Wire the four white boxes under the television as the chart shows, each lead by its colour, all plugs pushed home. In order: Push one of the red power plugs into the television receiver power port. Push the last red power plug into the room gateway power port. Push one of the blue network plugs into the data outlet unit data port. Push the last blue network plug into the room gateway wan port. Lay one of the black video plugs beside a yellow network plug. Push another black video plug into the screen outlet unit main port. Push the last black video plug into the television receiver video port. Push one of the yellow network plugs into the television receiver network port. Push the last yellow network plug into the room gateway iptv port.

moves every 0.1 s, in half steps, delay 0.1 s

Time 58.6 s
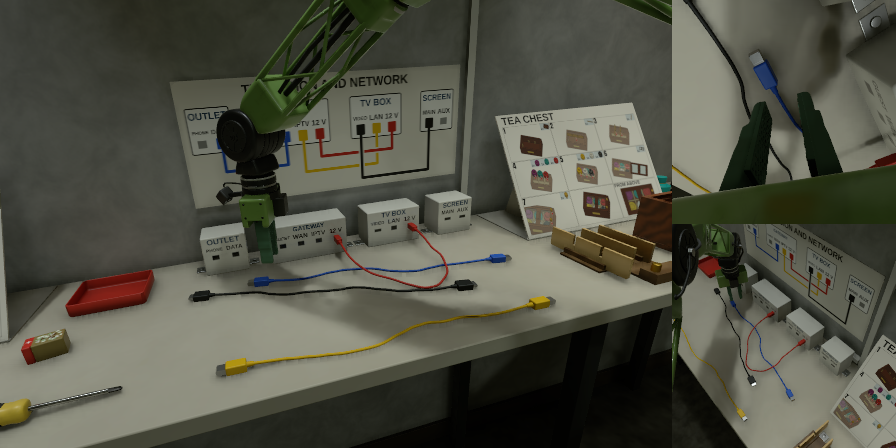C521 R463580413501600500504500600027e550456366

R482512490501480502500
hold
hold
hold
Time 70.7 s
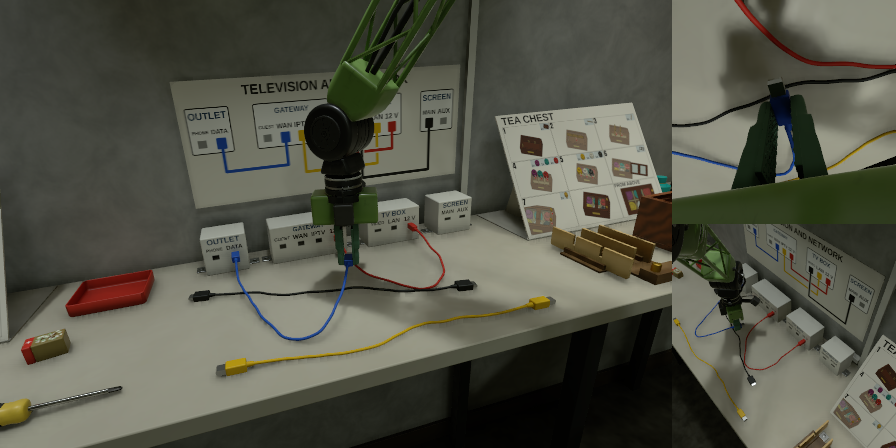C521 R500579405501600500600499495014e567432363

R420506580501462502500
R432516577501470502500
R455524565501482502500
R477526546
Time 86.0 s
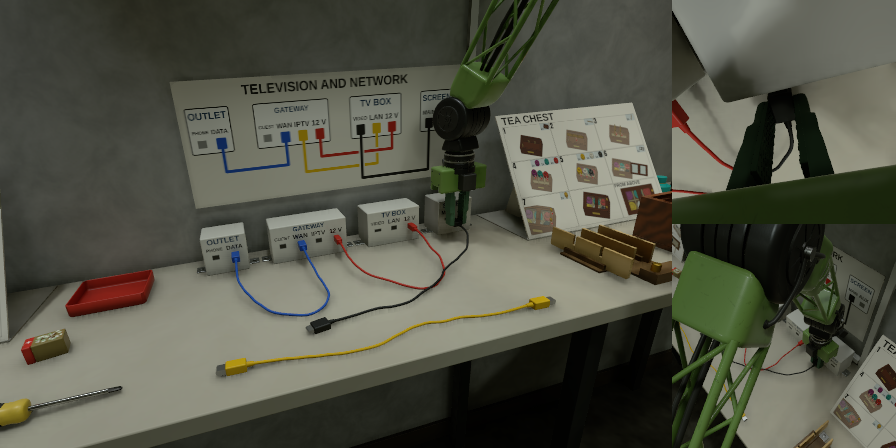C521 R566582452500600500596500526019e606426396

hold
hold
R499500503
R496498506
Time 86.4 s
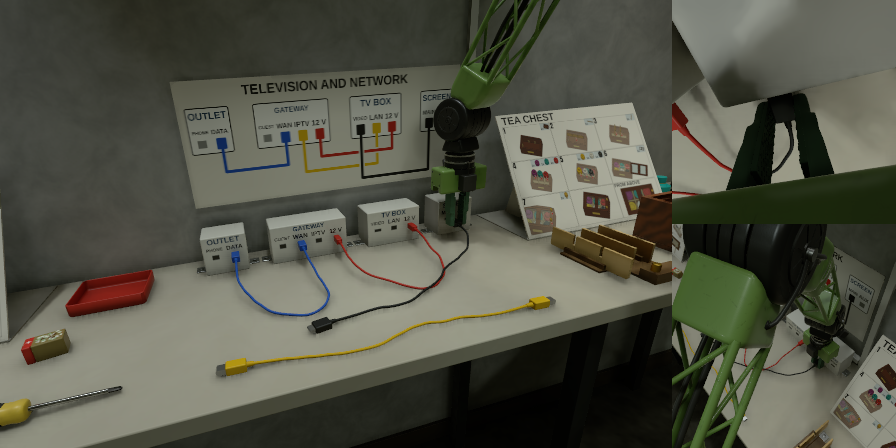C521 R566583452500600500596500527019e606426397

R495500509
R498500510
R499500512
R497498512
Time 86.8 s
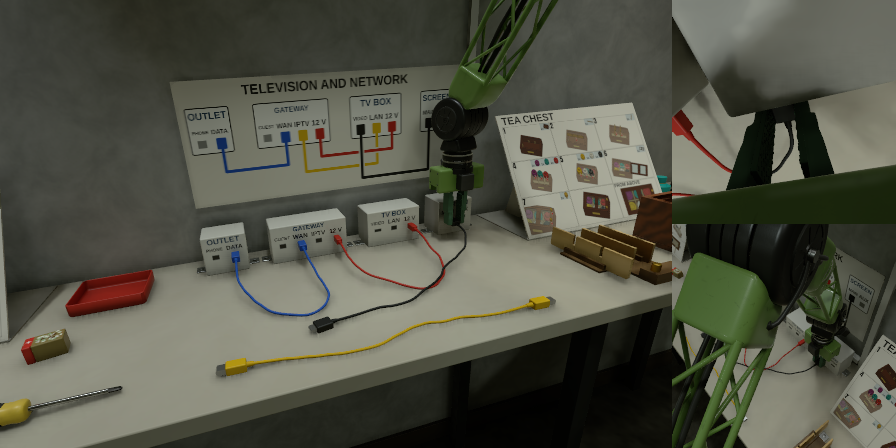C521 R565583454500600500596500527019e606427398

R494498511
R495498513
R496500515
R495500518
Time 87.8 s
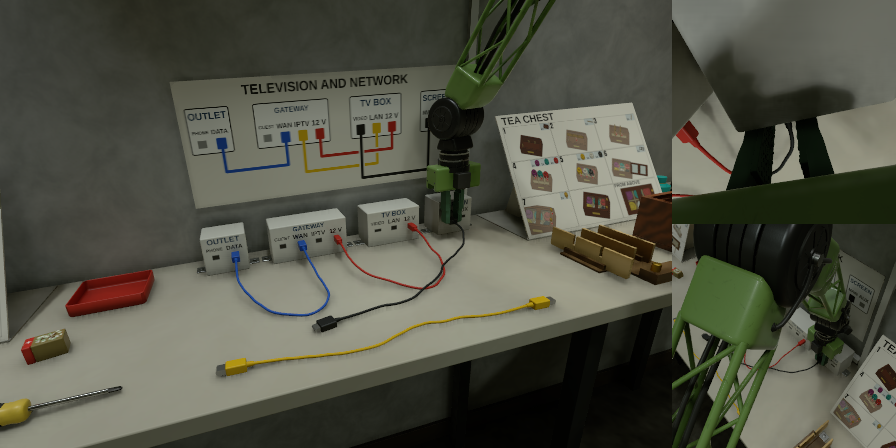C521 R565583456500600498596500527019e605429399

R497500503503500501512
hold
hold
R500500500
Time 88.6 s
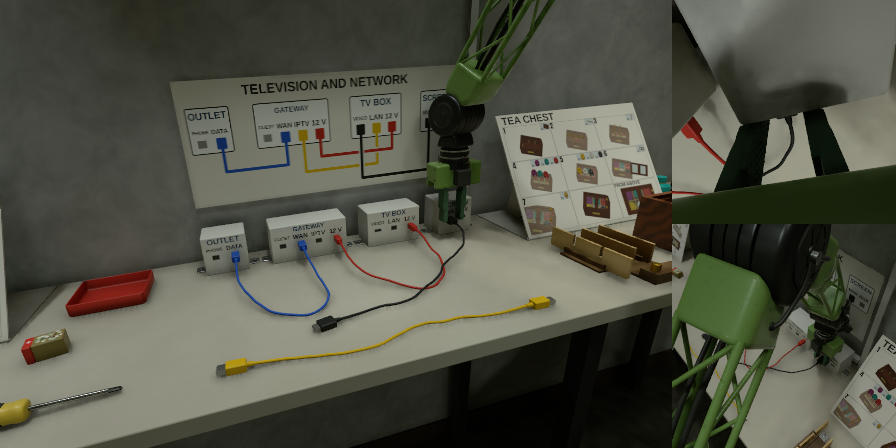C521 R564580456500600499596500527034e606427398

R444454435500466500500
R424468420500454500500
R418478416500450500500
R414486416500448500500
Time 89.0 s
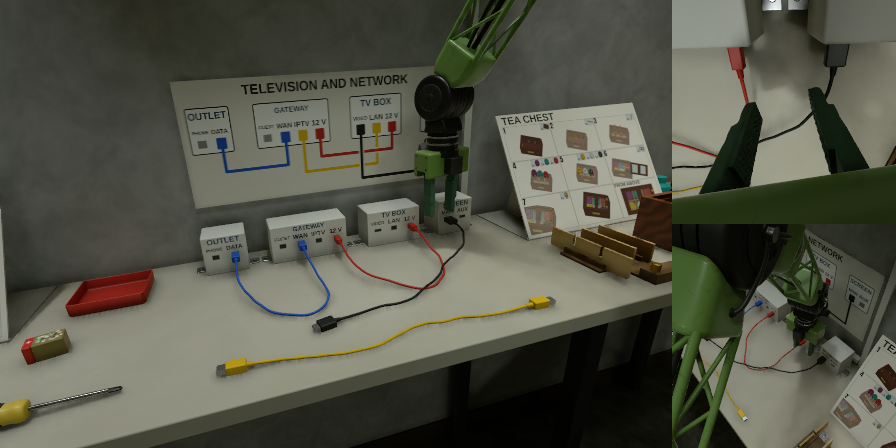C521 R552571442500600500586500552047e602421387

R413484414500448500500
R415482414500448500500
R415484415500448500500
R415484415498448501500
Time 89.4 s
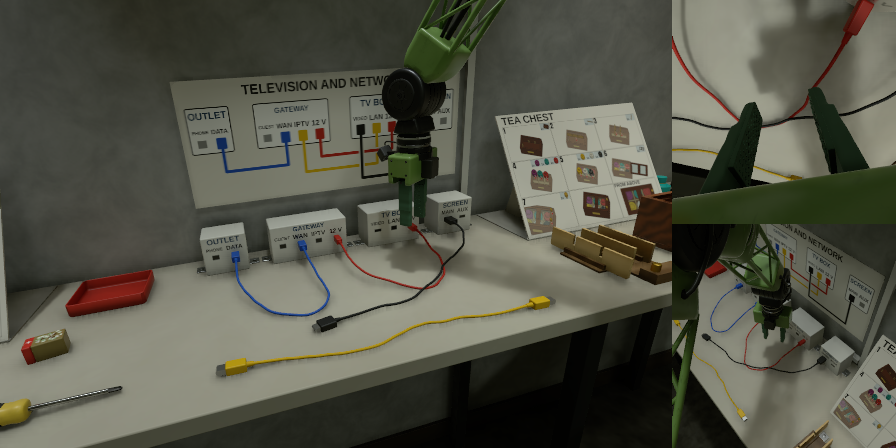C521 R534568424500600500560499580047e592418374

R415484414498448501500
R413484414500450500500
R413484414500450500500
R414486416498448501500
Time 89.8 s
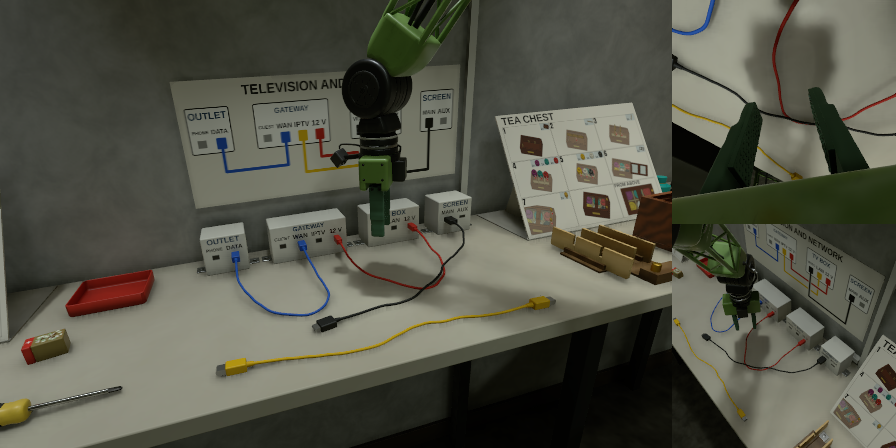C521 R515564406501600500525500597047e583418362

R415486415498448501500
R417496415500448500500
R420506420501450502500
R436518437498460501500
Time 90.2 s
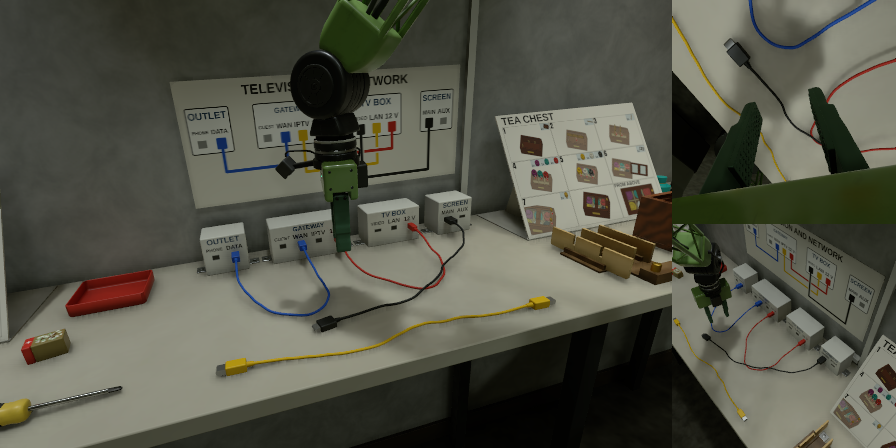C521 R497562387501600500486500599047e573420350

R456522456498470501500
R477518478500484500500
hold
hold
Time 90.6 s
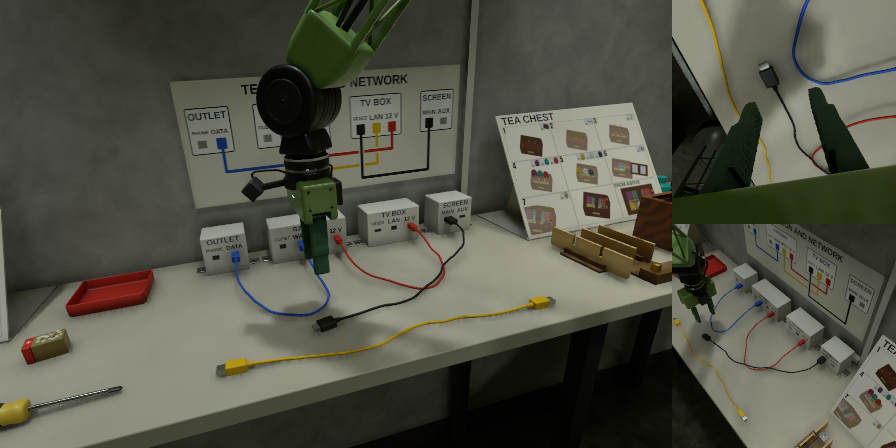C521 R489566379501600500468500595047e566424345

hold
R504522494500494500485
R509546487500488500500
R511572480500484500500
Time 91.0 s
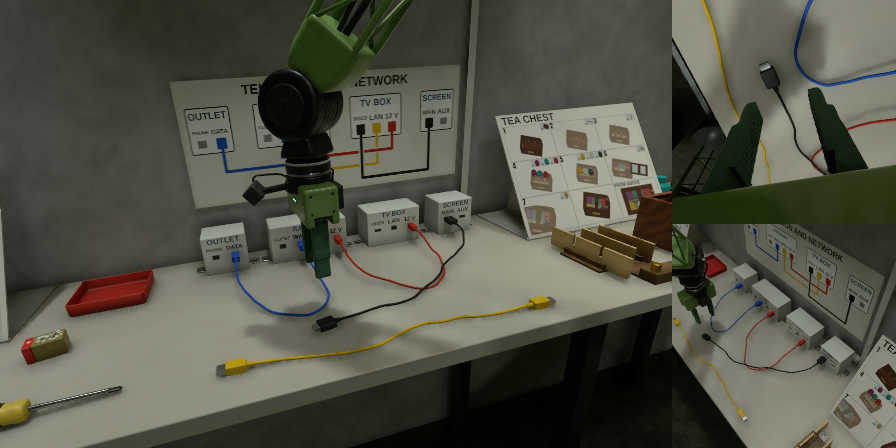C521 R490569379501600500466500594041e566425345

R512580479498482501500
R510572484498486501500
R507558492500492500500
R503546497
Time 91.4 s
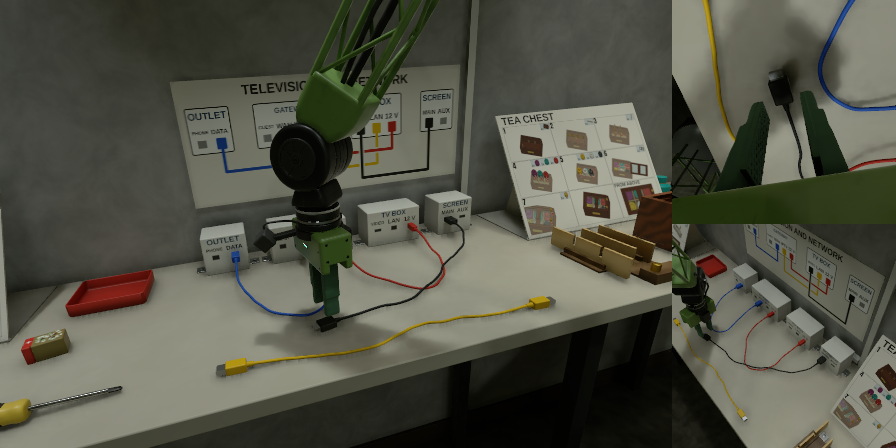C521 R492584375500600499456501590032e560431346

R499542498
R500526500
hold
hold
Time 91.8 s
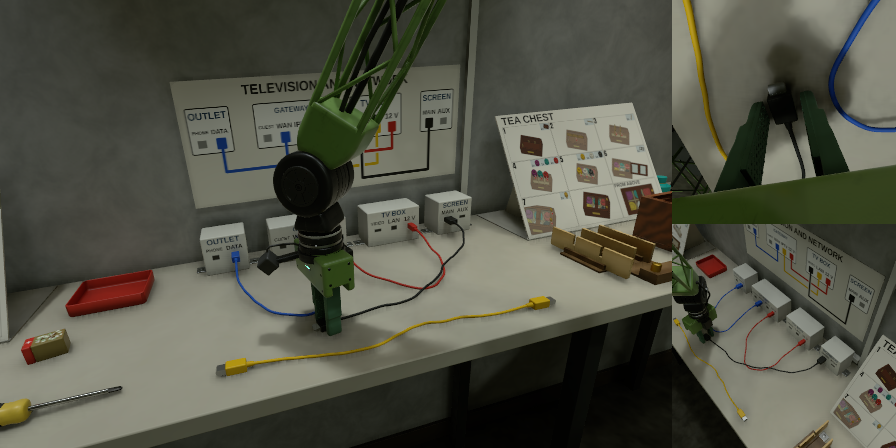C521 R492592375501600500455501589032e556436348

hold
R500500500501500502468
hold
hold
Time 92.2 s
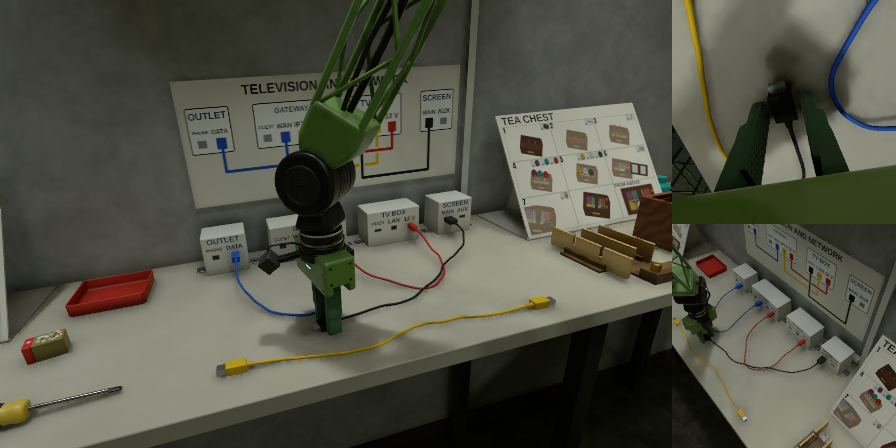C521 R492591375500600500455500589029e556436347

hold
hold
hold
R500496500
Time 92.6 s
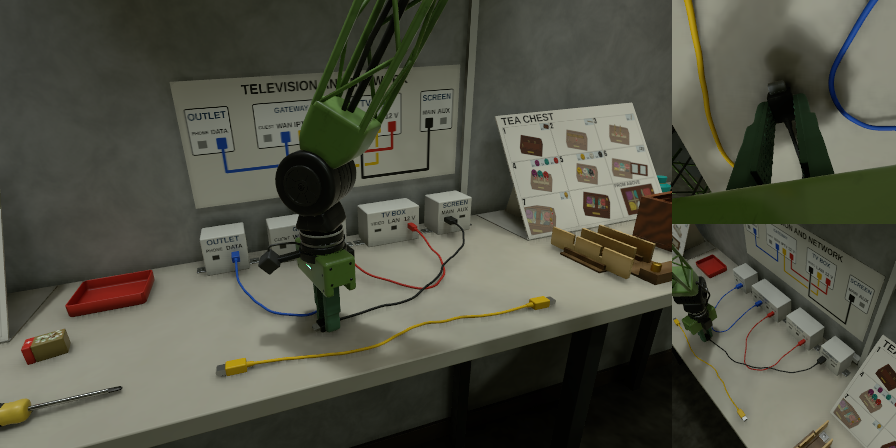C521 R492591375500600500455500589019e556436347

R500476500
R502454505500504500500
R514438526500522500500
R528440551499544498500
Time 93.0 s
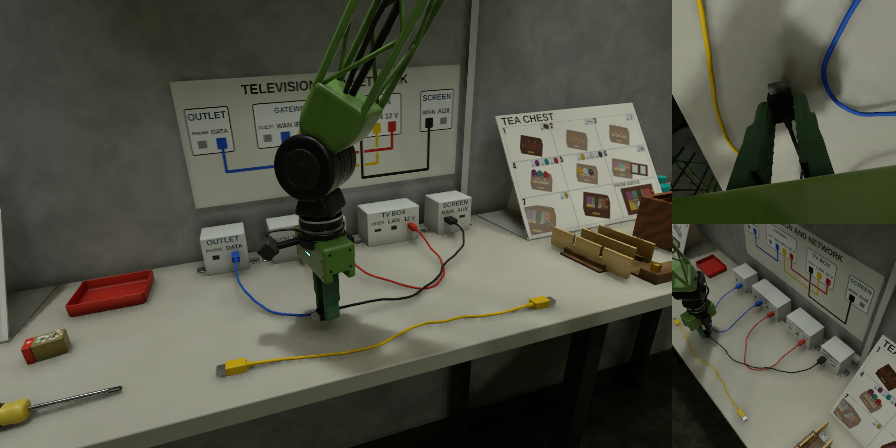C521 R493585376499600500458500591019e558432347

R539460570499560498500
R544484577500568500500
R545498580500570500500
R546498582500570500500
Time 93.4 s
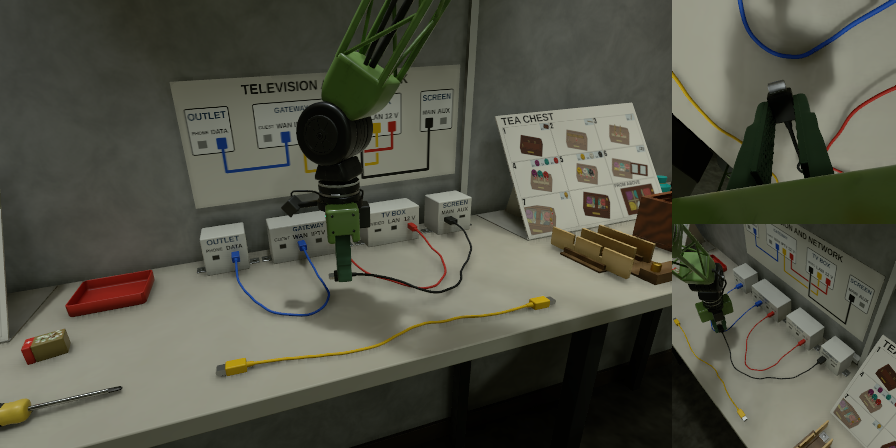C521 R501578391500600500502500600019e567427353

R546498582500570500500
R546500582500572500500
R545498580500572500500
R546498582500570500500
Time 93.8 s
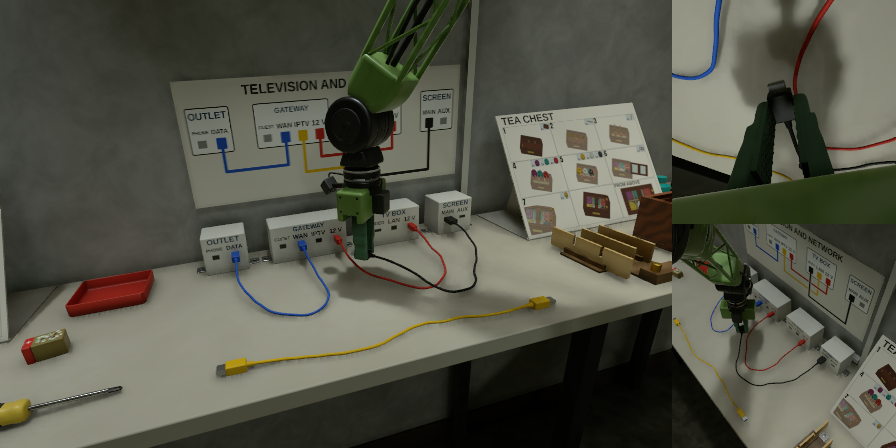C521 R511577408500600500552501585019e573427364

R546500582502570499500
R545502585502570499500
R538510588500566500500
R531518592500558500500
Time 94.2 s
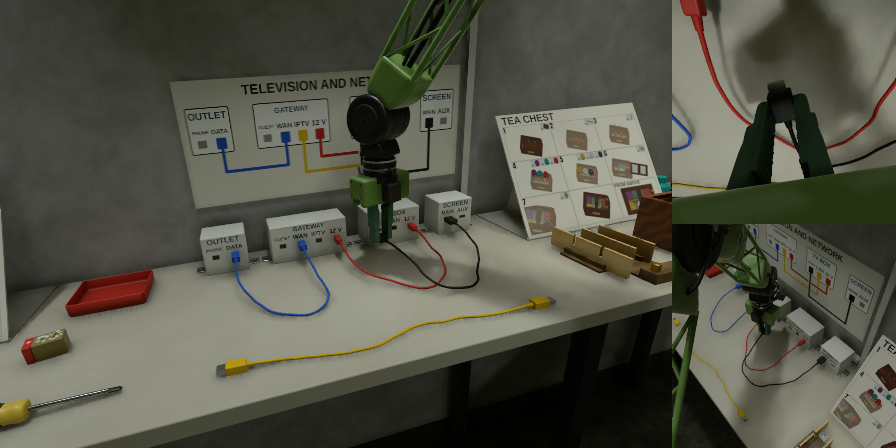C521 R520577426500600500588500548019e580428375

R514526575500538500500
R501526550
R495518522
R497508508502500499500
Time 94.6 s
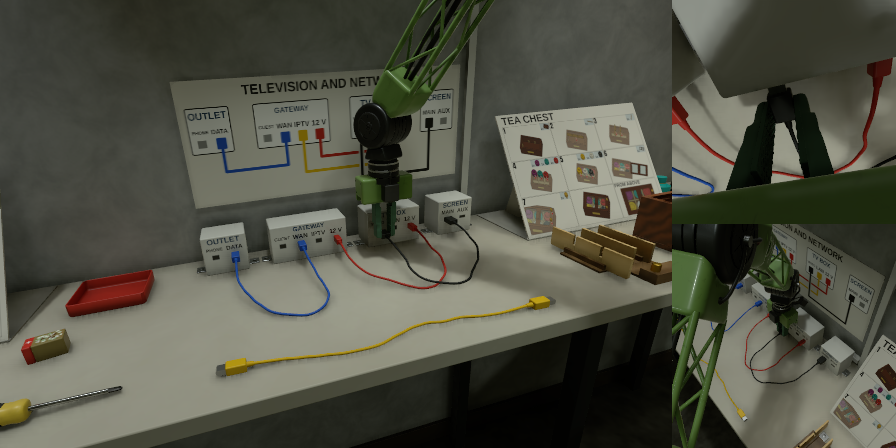C521 R523583440500600500596500527019e581435385

hold
hold
hold
R499498503
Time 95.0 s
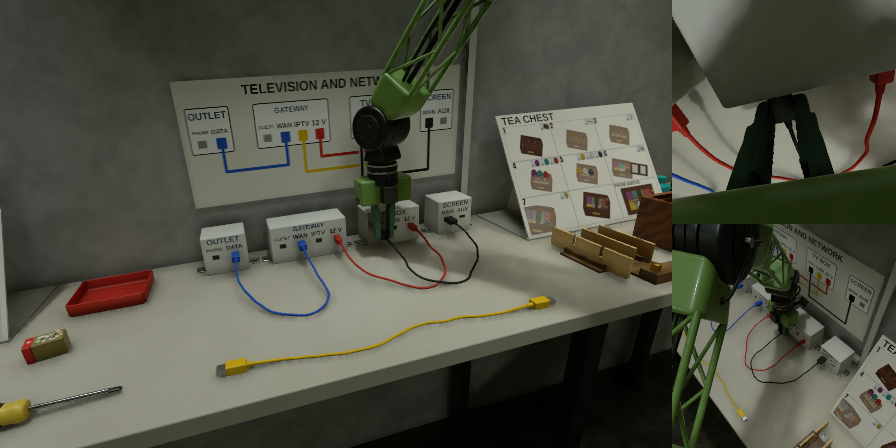C521 R522583440500600500596500527019e581436386

R499498507
R498500510
R497500512
R497500512
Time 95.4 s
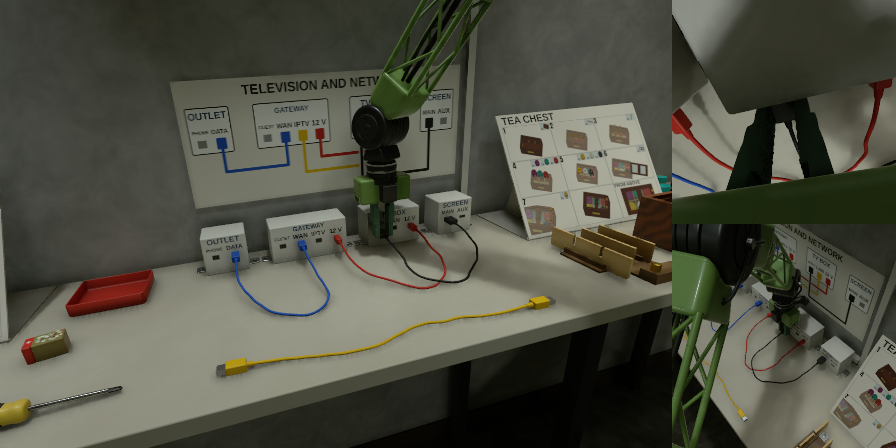C521 R522583442500600500596500527019e581436387

R497500512
R497500512
R496500515501500502500
R494500516
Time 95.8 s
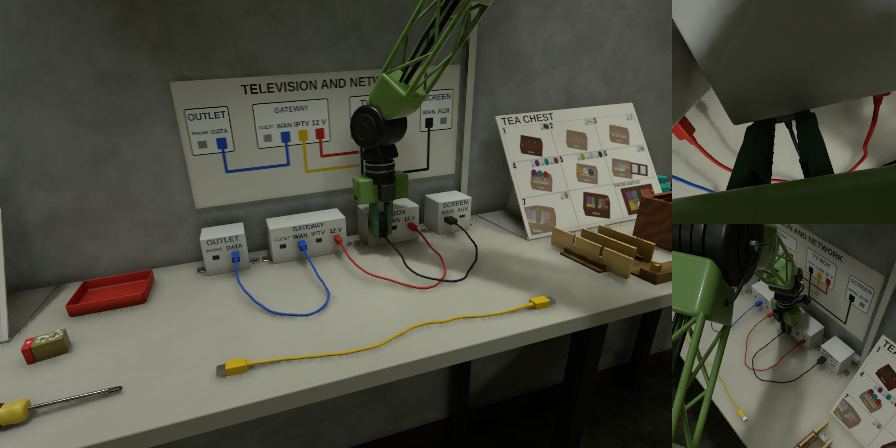C521 R522583443500600499596500527019e581438388

R493500519
hold
hold
R497500508
R499500503503500501512
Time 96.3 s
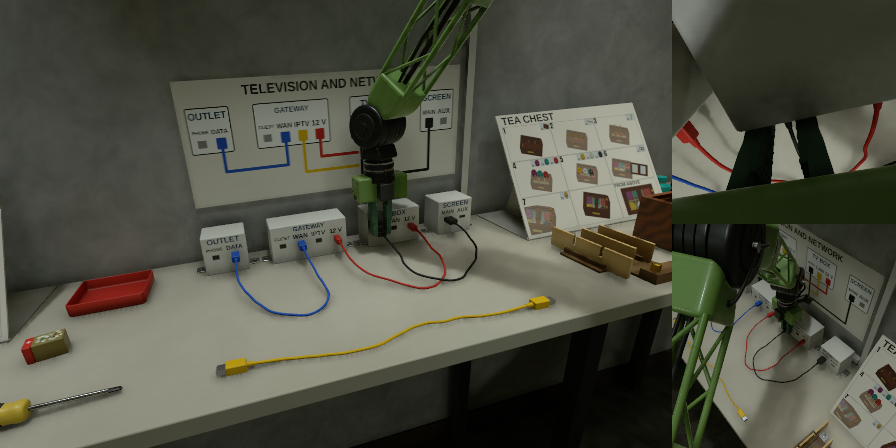C521 R521583444500600499596500526019e581438389

hold
hold
hold
R501496497
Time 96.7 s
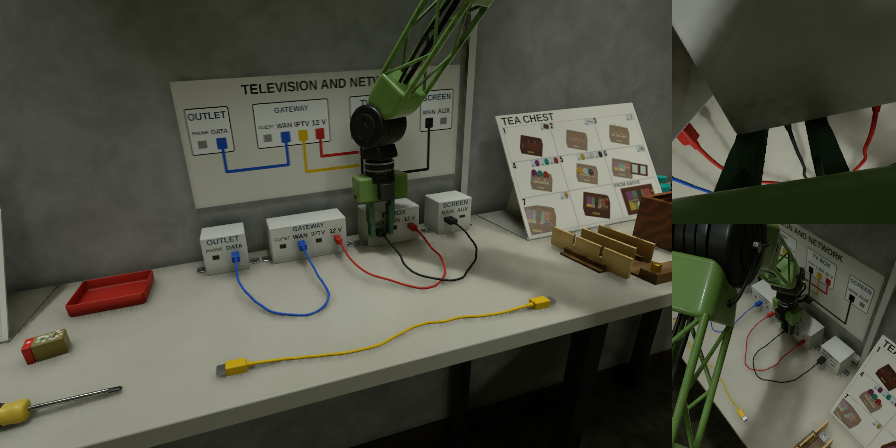C521 R521583445500600499597500526032e581438389

R501476493
R509458485500506500495
R533458456500526500500
R560470429500548500500
